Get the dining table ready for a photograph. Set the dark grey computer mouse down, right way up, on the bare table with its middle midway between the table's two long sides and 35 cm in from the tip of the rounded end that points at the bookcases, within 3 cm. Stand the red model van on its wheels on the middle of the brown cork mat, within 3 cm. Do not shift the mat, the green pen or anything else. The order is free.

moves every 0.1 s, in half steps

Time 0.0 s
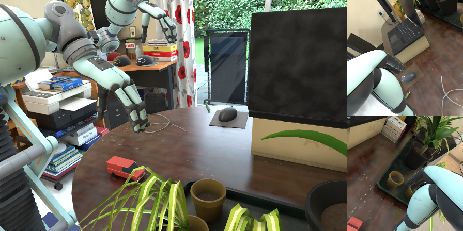C523 R470554371500600499589500454096t515488623i521606624m504606625r487607622e388521324 L483527487500600500410500544096t515512623i521394624m504394625r487393622e417529548

R496498500 L496500502
L494498500
Le506484500
Le510492496
Le516494491
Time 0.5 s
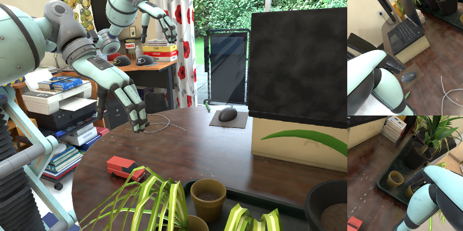C523 R470554371500600499589500454096t515488623i521606624m504606625r487607622e388521324 L483527487500600500411500545096t515512623i521394624m504394625r487393622e418531547

R490496496 L504504500t500497501i500503501m500503500r500504500
R475488489 L516514497500502500500t500496501i500505501m500505500r500505500
R459480480 L532524497500504498500t500495501m500505500r500505500
R449478472 L546538494500506498500t500495500i500505500m500505500r500505500e510468500
R451478472 L562548493t500496501i500502500m500501500r500504500e522482489
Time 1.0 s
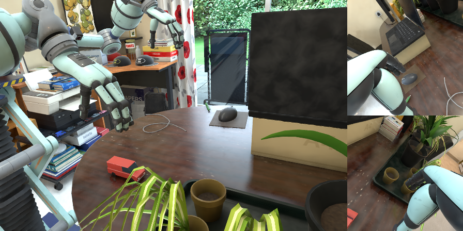C523 R461550366501600499589499453096t515488623i521606624m504606625r487607622e384520319 L492533485500600500412500547089t515505624i521402625m504400625r488401622e420531546

R461484480 L572554495500504498500t500489502i500506501m500503500e535500474
R475490489 L580558490500506496500t500499500i500501500m500501500e544514462
R488494497 L584558488502506496500t500494500i500503500m500502500
L585556486502504494500t500505499i500498500
L583558484500506496500t500503499i500498500
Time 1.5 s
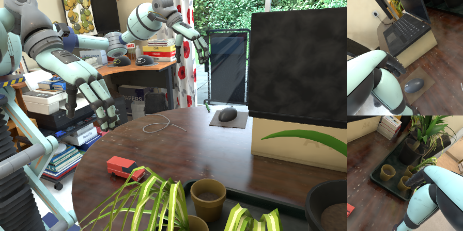C523 R457549364500600500589500453096t515488623i521606624m504606625r487607622e380519315 L514548482502600501414501551084t515501625i521403626m504402625r488402622e429534538

L583558484500506496500
L583556484500506496500
L583558484500504496500t500501500
L581560484500506496500
L575564487502506496500
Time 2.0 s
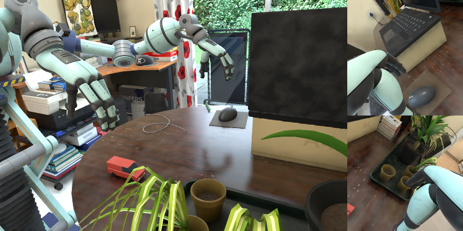C523 R457549364500600499589500453096t515488623i521606624m504606625r487607622e380519315 L536563478503600501417502555087t515504624i521402626m504402625r488402622e440541521

L563566487502506496500
L546566490502504496500
L526562495502504494500
L510552498500504496500
L500540500500504498500
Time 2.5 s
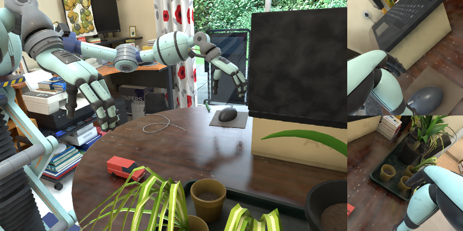C523 R457549364500600499589500453096t515488623i521606624m504606625r487607622e380519315 L546579476505600502419503559087t515504624i521402626m504402625r488402622e445545510

L496524500500502498500
L496510498
L496500500
hold
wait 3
R496498502 L492498502
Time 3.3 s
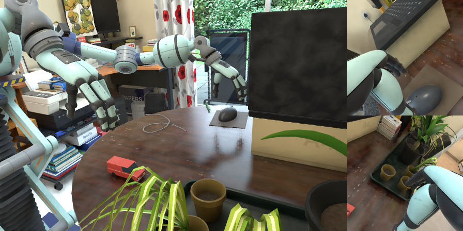C523 R458549364500600499589500453096t515488623i521606624m504606625r487607622e380519315 L546582476506600502420503559087t515504624i521402626m504402625r488402622e444546509

R494496502 L492496502
hold
hold
R498500502
L496502500t500498500m500501500r500501500
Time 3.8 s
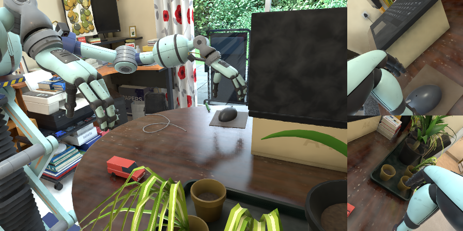C523 R457548364500600499589500453096t515488623i521606624m504606625r487607622e380519315 L546581476506600502419503559087t515504624i521402626m504402625r488402622e444546510

L494516500500502500500t500495500i500504500m500505500r500505500
L492534500500506500500t500492500i500507500m500508500r500508500
L492552500500508500500t500490500i500509500m500510500r500510500
L494562500500506500500t500490500i500510500m500511500r500511500
L494554500498504500500t500489500i500510500m500511500r500511500
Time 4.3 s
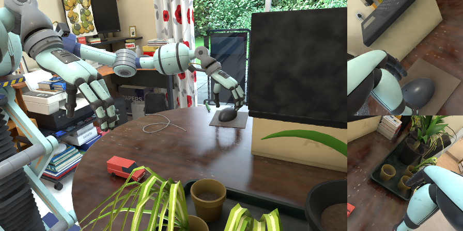C523 R457549364500600499589500453096t515488623i521606624m504606625r487607622e380519315 L545593476506600502423503563061t515491625i521415626m504416625r488416622e444549508

L494538500t500489500i500510500m500511500r500511500
L494520502500500498500t500490500i500510500m500511500r500511500
Lt500492500m500501500r500505500
Lt500497499i500501499m500500499
R498498502 Lt500490498i500503499m500502499
Lt501485497i500507498m500506498
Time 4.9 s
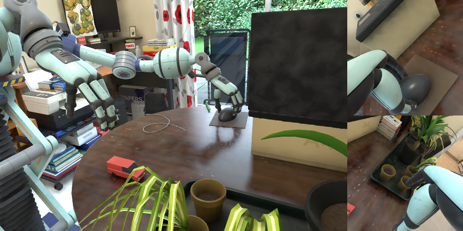C523 R457548364500600499589500453096t515488623i521606624m504606625r487607622e380519315 L545597476506600502423504564046t516483624i521422625m504422625r488426622e443551507

Lm500506499
Lt500484498i500510499m500508499r500503500
Lr500504500
Lt500484497r500503499
Lr500503499
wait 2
L494482500
L492462496500502500500
L481444479500508500500
